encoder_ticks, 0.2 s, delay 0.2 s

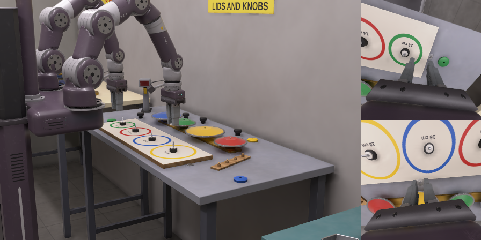R joints -11 21 30 98 -1 30 8, 429 -121 85, 1 -1 -100, -7 100 -1, 18. L joints 9 14 31 115 0 20 -5, 358 238 84, 0 0 -100, -6 100 0, 33. Torso joints 623. Base. Camera -447 -1621 512, 50 83 -24, 86 -52 -1
1925,2292,2394,3158,2033,2391,2141,18,2152,2203,2396,3361,2043,2278,1985,33,623,0,0,2048

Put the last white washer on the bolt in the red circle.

1741,2287,2397,3163,2039,2391,2296,13,2189,2208,2395,3356,2040,2279,1952,33,623,0,0,2048
